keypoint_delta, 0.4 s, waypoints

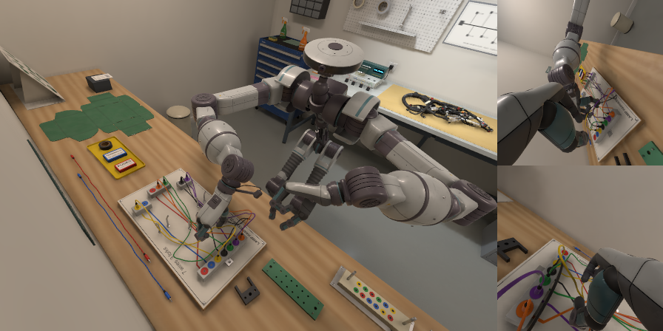R -50 716 426, -3 100 -3, -69 -4 -73, 20, tips 24 29 134, 25 86 135, 9 54 93. L 153 552 383, -48 79 -37, 72 13 -68, 10, tips 22 -36 153, 23 -79 155, 9 -54 93. Base. Camera 777, 7 67 74, 99 -11 0

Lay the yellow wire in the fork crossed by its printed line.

R497453501503501503497500497t500499501i500500500m500500500 L500500500503501497497500503t500500500i500500500m500500500 B500500500
